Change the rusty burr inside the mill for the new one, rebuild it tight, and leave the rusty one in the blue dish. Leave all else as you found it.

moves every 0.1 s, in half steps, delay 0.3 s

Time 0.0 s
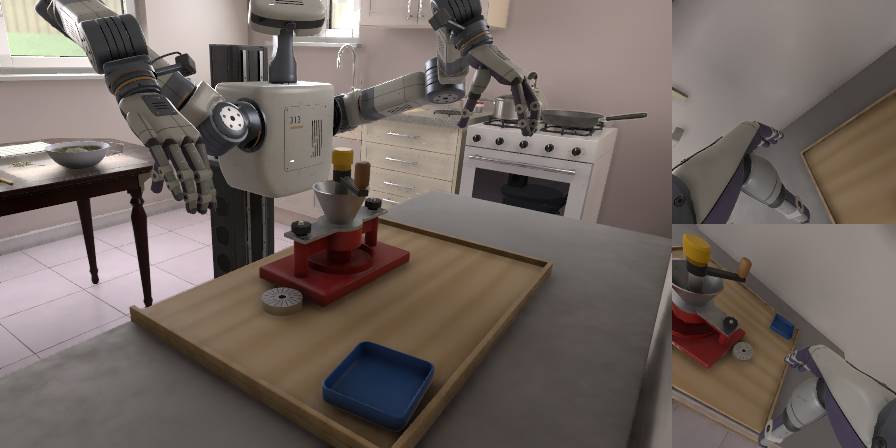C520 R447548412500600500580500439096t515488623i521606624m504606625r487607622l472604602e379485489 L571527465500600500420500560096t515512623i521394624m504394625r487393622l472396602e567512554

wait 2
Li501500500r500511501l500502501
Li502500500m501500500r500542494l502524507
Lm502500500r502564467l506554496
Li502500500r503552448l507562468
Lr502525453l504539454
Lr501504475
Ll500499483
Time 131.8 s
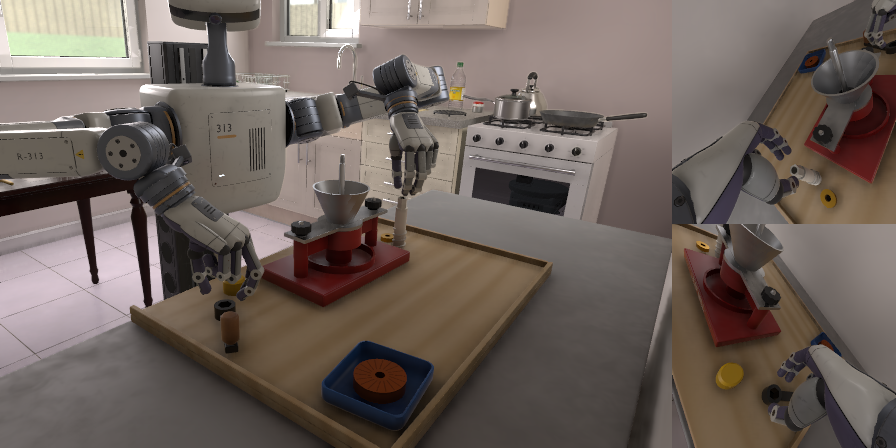C520 R463579403500600500599500490040t515519624i523574626m506574625r490540566l479539559e356537407 L535558474500600500467500594032t515476625i524429625m507430626r490459566l479461560e561519573

L500540500
L500540500
L500532500
L500520500t500493500i500505501m500507500
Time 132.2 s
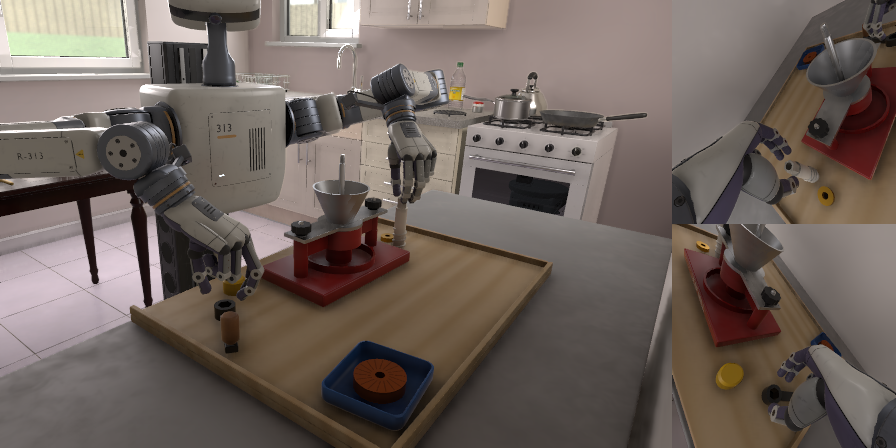C520 R463579404500600500599500490040t515519624i523574626m506574625r490540566l479539559e357537407 L535563475501600500467500594032t515476625i524429625m507430626r490459566l479461560e561521574

L500508500t500488500i500511501m500511500
L500504500t500494500i500512500m500506500
Lt500495499m500506499
Lt500494498i499502499m499504498
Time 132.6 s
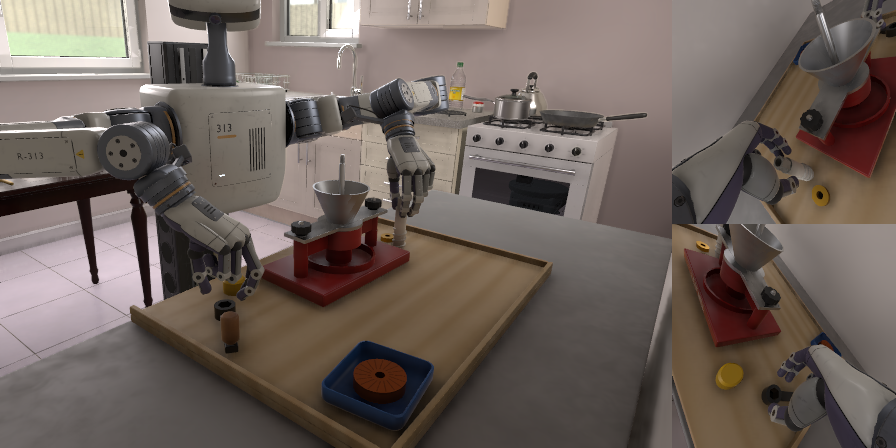C520 R463579404500600500599500490040t515519624i523574626m506574625r490540566l479539559e357537407 L535570475501600500466500594030t515475625i524430625m507431626r490459566l479461560e562524574

Lt501485495i499504498m499507497r500500497l500500498
L500498500t502482494i498506497m499507496l501500497
L500486500t501483495r500500497
L499468498i498509497m500508497r500500497l501499497e496480501
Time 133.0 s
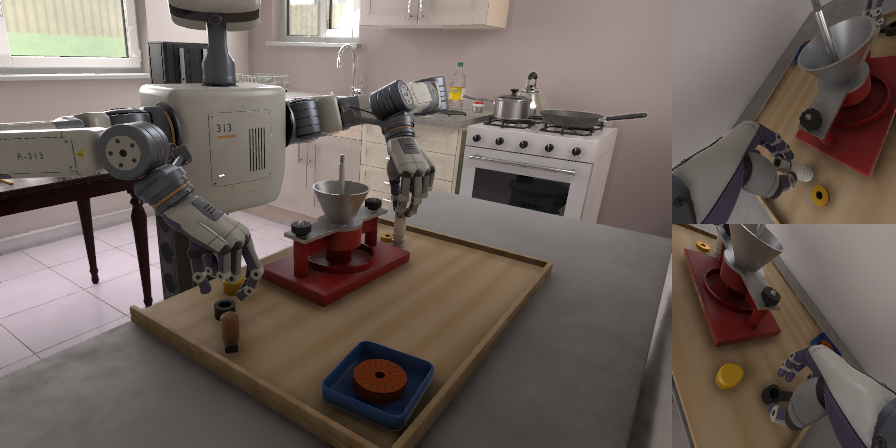C520 R463579404500600500599500490040t515519624i523574626m506574625r490540566l479539559e357537407 L535570475501600500467500594016t515470625i524439626m507438626r490459566l479461560e562524574

L494436492r500500497e494464492
L486410486r500500497l500500498e491454479
L474394474r500500497l500500498e489444463
L465392466e486438450
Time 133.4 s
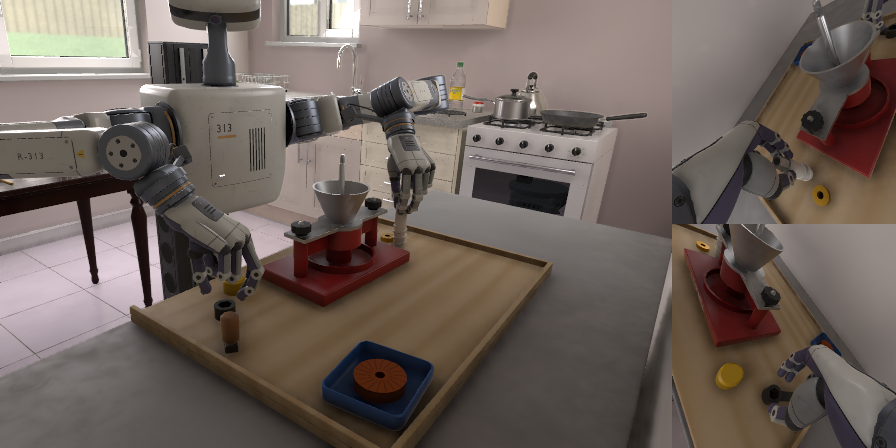C520 R463579404500600500599500490040t515519624i523574626m506574625r490540566l479539559e357537407 L535568475501600500467500594014t515467624i524438625m506438625r490459563l479461556e562523574

L456392458r500499497l500499498e482434438
L451396454t501482494m500509496l500499498e476434435
L447402450t501480493i498510497m500510496e471436431
L446404448t502478492i498511496m500511495r499499499l500499499e464438429
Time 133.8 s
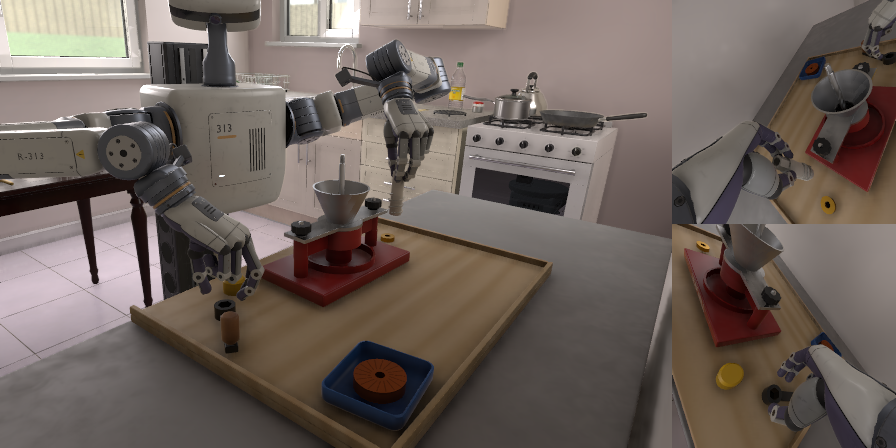C520 R463579404500600500599500490040t515519624i523574626m506574625r490540566l479539559e357537407 L531549471501600500467500594014t515468624i524439625m506438625r490459559l479460554e560512568

L442406444r499499499l500499499e458438428
L440412443e453442428
L437422440r500499499e447446427
L438438442e448456431
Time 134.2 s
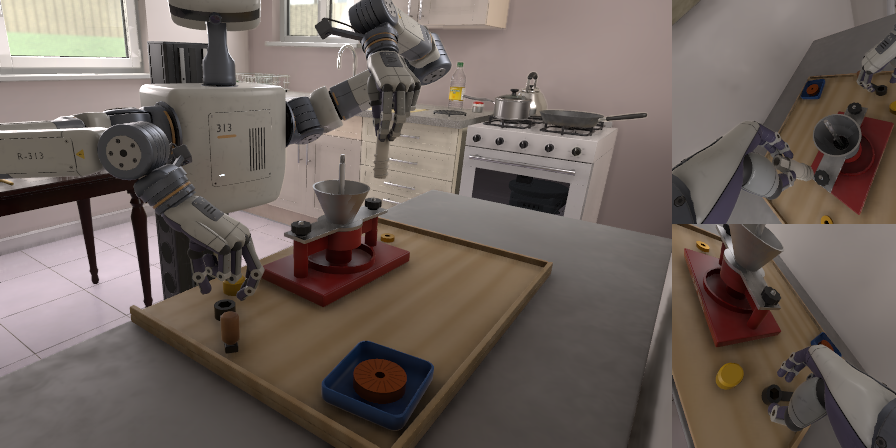C520 R463579404500600500599500490040t515519624i523574626m506574625r490540566l479539559e357537407 L521529461501600500467500594014t515467624i524439625m506438625r490458557l478459552e554499554

L450470450e459472445
L465504466
L485526484
L496528495t502481494i499509497m500510496
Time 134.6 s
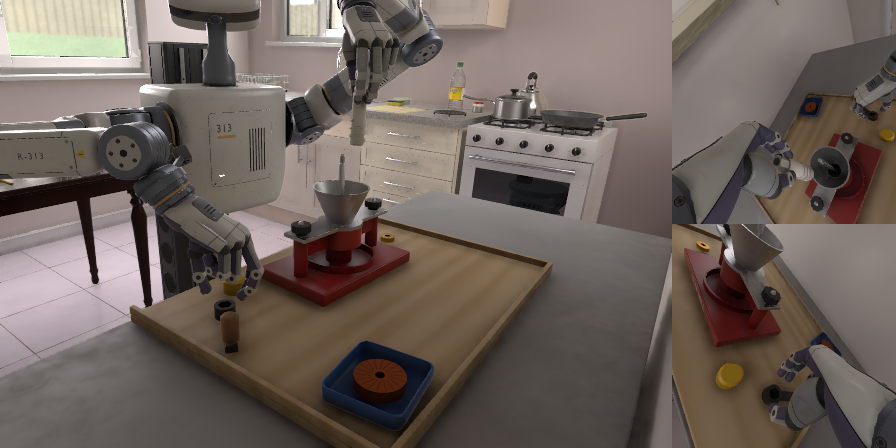C520 R463579404500600500599500490040t515519624i523574626m506574625r490540566l479539559e357537407 L508513449501600501467500594014t515467624i524439625m506438625r490457556l478458551e544489539

L500518500t501485495i499508498m500508497
L500508500
R500500500
hold
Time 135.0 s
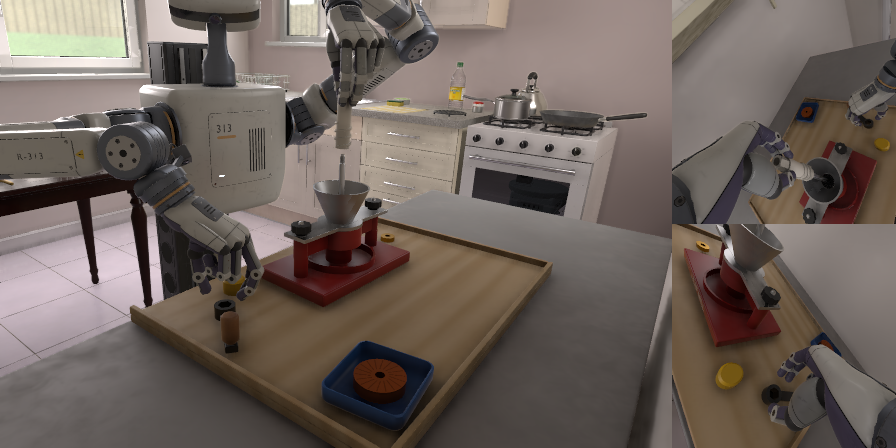C520 R463579403500600500599500490040t515519624i523574626m506574625r490540566l479539559e357537407 L504515445501600500467500594014t515467624i524439625m506438625r490457556l478458551e542488535

hold
L500502503499500498500
L500504503498500497500
L500506503
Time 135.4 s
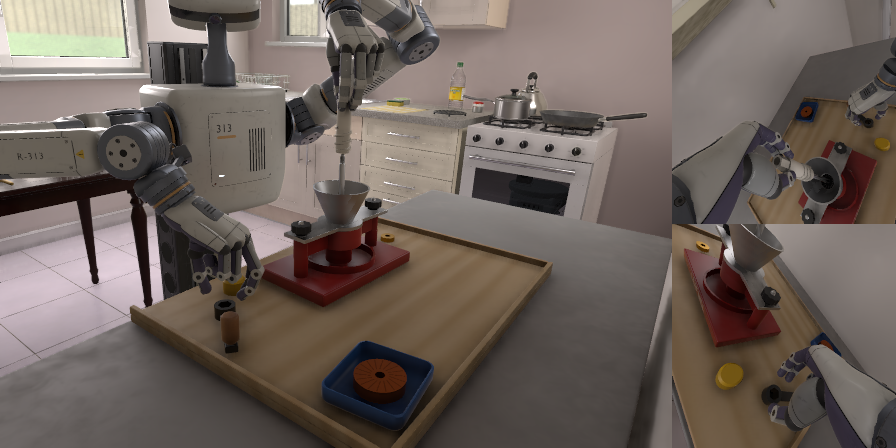C520 R463579403500600500599500490040t515519624i523574626m506574625r490540566l479539559e357537407 L504517445501600500467500594014t515468624i524439626m506438625r490457556l478458551e542488535

L500508500
L500510500
L500510500
L500506500
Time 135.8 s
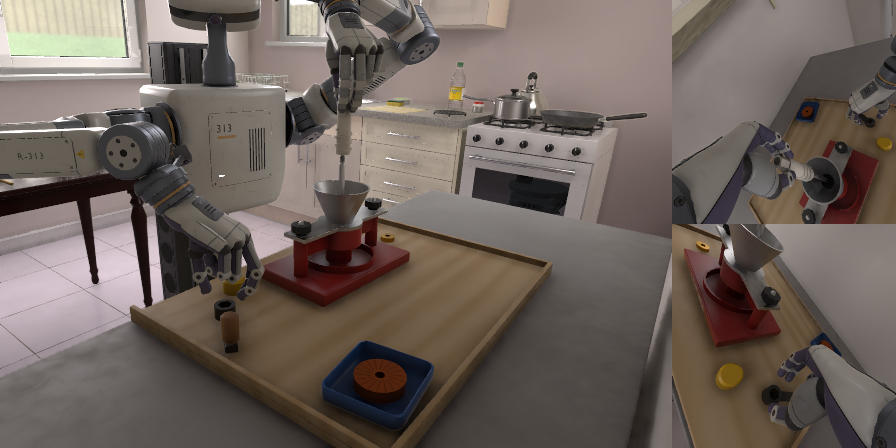C520 R463579404500600500599500490040t515519624i523574626m506574625r490540566l479539559e357537407 L504517445502600499467502594014t515468624i524439626m506438625r490457556l478458551e542488535

hold
hold
hold
hold
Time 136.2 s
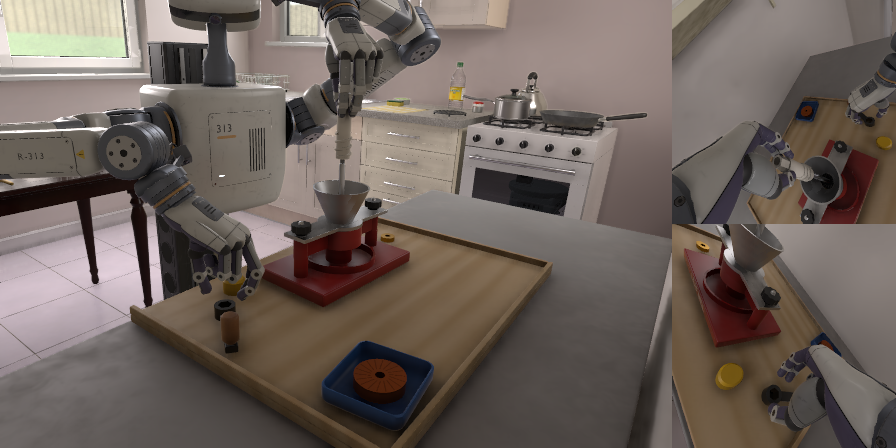C520 R463579404500600500599500490040t515519624i523574626m506574625r490540566l479539559e357537407 L504519445502600499467502594014t515468624i524439626m506438625r490457556l478458551e543489535

R500510497 L500528500t502482494i498509497m499510496
R499520496 L500556500t503481493m499511495
R499530496 L500576500i498510496e518522501
R500532497 L502574499e516520500
R500526500 L500574500t502481493e516522498
R501516502t500506500i500493500m500494500 L498574501e516524495
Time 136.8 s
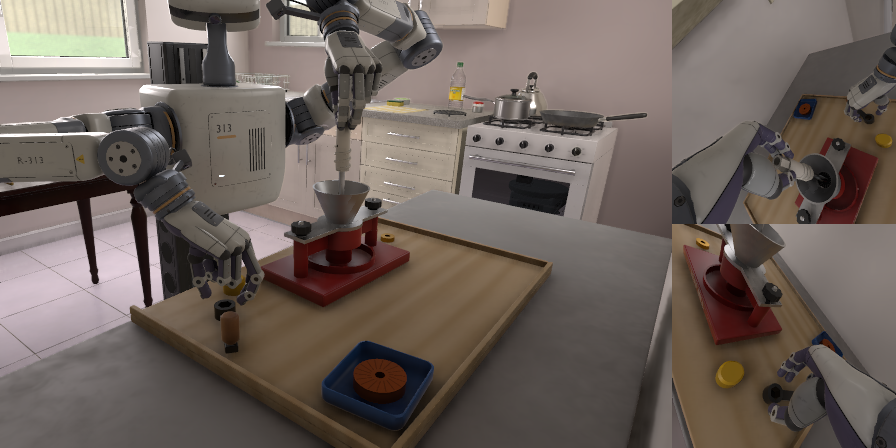C520 R463582403500600500600500490040t515519624i523574626m506574625r490540566l479539559e357537407 L504526445502600499467502594013t515467624i524439626m506439625r490457556l478458551e544491535

R501510502t500512500i500488500m500488500 L500574500e515526493
Rt500503500i500498500m500499500 L500570500e512524493
Rt501511497i500494498m500495498r500500498l500500499 L500550500
Rt502520493i499490496m500493496r500500497l501500497 L498528501t501486496i498508498m500508497
